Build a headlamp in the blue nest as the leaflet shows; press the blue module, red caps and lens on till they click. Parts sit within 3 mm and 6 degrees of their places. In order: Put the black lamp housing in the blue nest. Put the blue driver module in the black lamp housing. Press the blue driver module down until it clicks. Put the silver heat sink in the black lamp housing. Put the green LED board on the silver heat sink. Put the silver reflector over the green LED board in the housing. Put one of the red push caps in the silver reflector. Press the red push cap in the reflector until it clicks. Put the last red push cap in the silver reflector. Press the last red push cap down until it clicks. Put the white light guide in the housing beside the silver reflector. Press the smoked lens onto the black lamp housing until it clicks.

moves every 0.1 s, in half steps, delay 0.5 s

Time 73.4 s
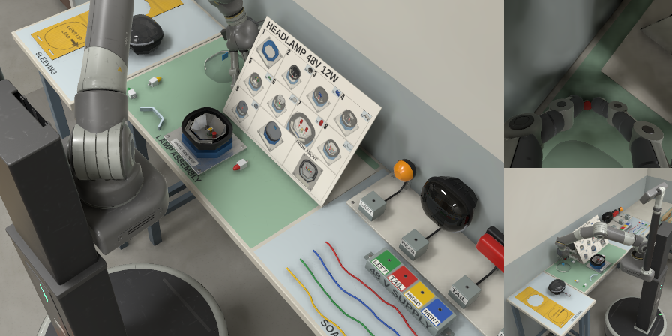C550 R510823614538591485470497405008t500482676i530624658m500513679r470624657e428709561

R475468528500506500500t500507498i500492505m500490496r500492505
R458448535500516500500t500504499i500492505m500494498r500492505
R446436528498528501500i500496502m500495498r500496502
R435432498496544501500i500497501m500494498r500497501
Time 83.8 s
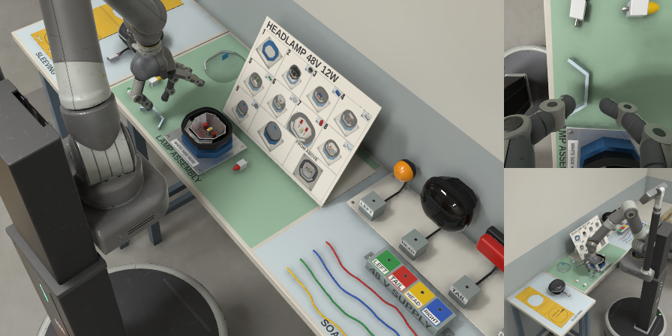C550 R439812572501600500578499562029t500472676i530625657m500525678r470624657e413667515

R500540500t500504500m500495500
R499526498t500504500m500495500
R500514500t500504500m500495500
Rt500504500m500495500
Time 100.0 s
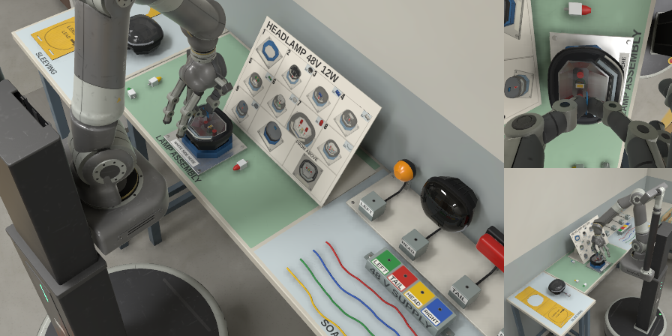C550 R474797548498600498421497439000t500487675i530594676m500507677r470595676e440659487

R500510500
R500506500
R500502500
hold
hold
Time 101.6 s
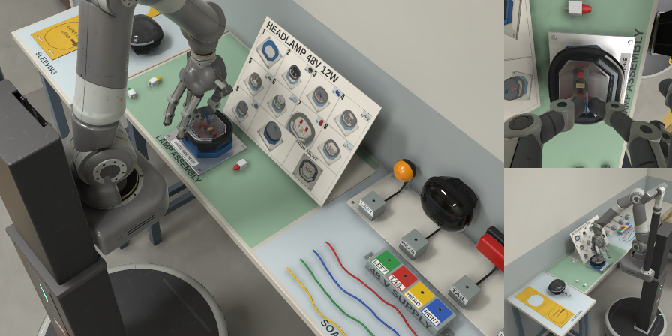C550 R474799548498600498421497439007t500483675i530596675m500512678r470596675e442660488

R499492498i500506495r500507494
R499492498i500503497e500498494
R499492498i500502498e504498491
R499492498e504500491
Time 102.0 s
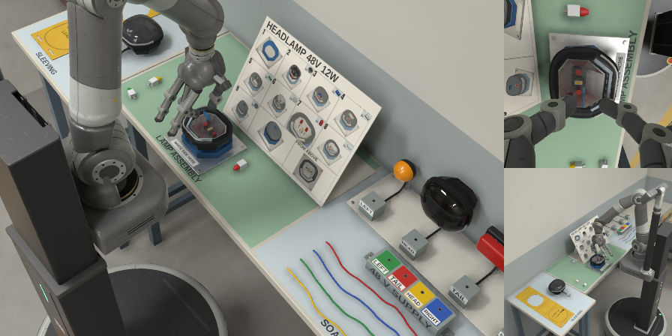C550 R473794547498600498421497439029t500473675i530618663m500525678r470617663e437659485

R498490499e500500492
R499490498e498500492
R499492498e498500494
R499492498e500500494
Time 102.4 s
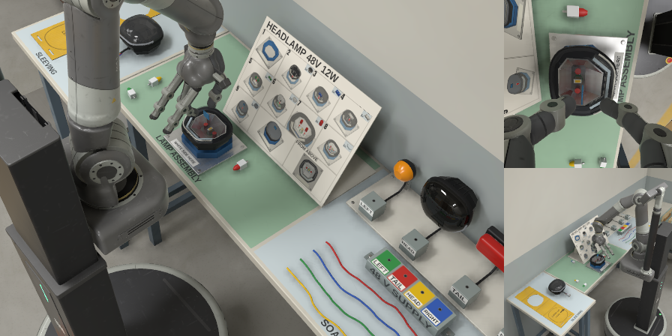C550 R473792547498600498421497439029t500473675i530624658m500525678r470624657e436658484

R499492498e504502493
R499494498e506502490
R498492499e505502488
R498490499e503500489
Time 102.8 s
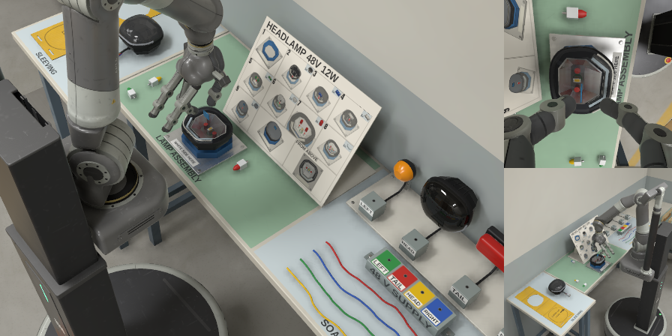C550 R472790546498600498421497439029t500473675i530624657m500525678r470624657e435658482

R499490498
R499492498498498501500
R499492496
R498492499
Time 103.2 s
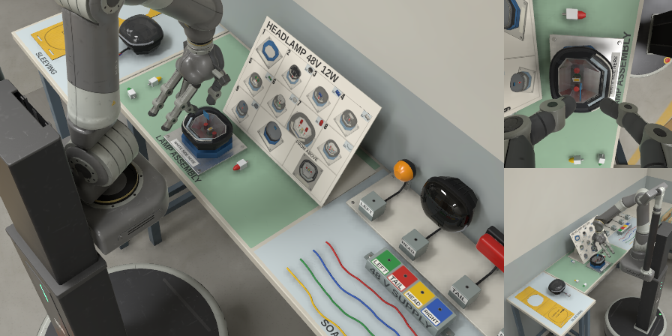C550 R472789546498600498421497439029t500473675i530624657m500525678r470624657e436658480

R499492496
R497482497
R493454491
R492434488e544516415
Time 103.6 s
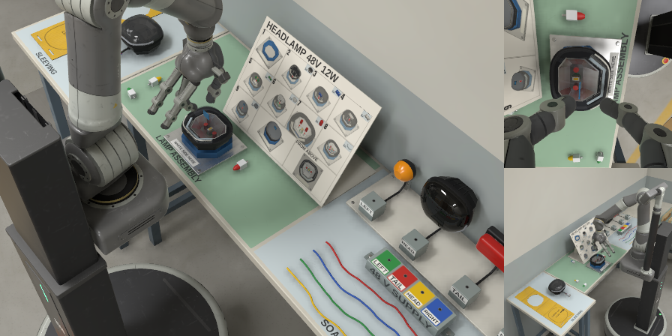C550 R472787546498600497421497438029t500473675i530624657m500525678r470624657e438658477

R494440487e537518431
R493458491e533516453
R495480497
R498494499
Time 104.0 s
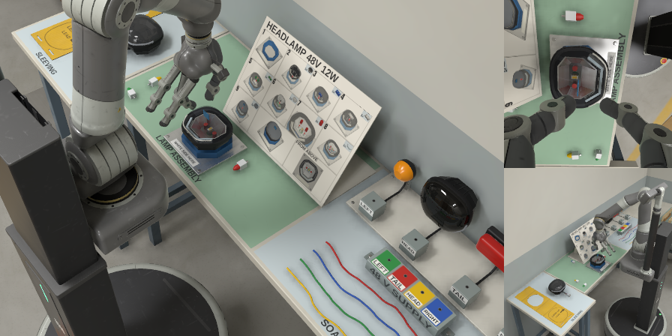C550 R471781545498600497421497438029t500473675i530624657m500525678r470624657e445659468

R498500501500500500500
hold
hold
hold
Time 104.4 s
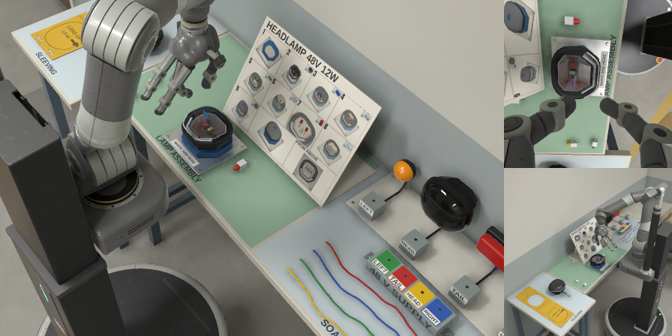C550 R470772543498600498421497438029t500473675i530624657m500525678r470624657e451663456

R500500500
hold
hold
hold
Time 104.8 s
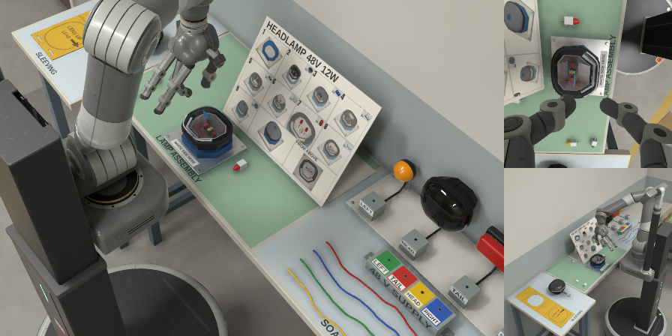C550 R470772543498600498421497438029t500473675i530624657m500525678r470624657e451663456

hold
hold
hold
hold
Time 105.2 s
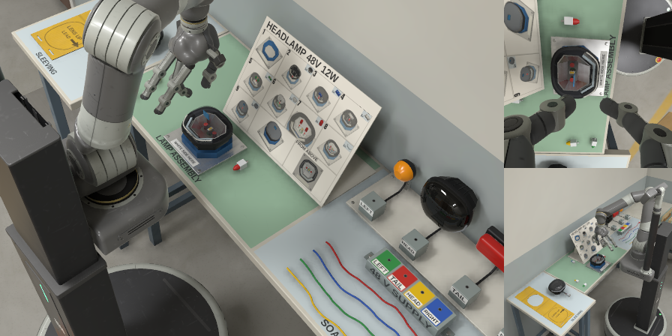C550 R470772543498600498421497438029t500473675i530624657m500525678r470624657e451663456

hold
hold
hold
hold
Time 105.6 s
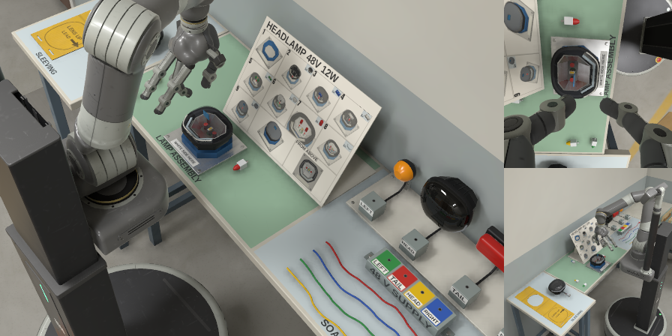C550 R470772543498600498421497438029t500473675i530624657m500525678r470624657e451663456

done
